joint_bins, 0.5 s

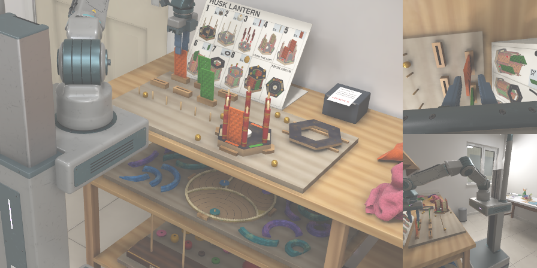R joints -41 66 -55 71 54 69 75, 680 151 139, 0 0 -100, 100 -1 0, 28. Torso joints 586. Base. Camera -1044 -1118 1027, 72 49 -50, 58 -81 5

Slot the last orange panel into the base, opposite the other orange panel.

129 130 130 128 129 125 128 65 128 128 128 128
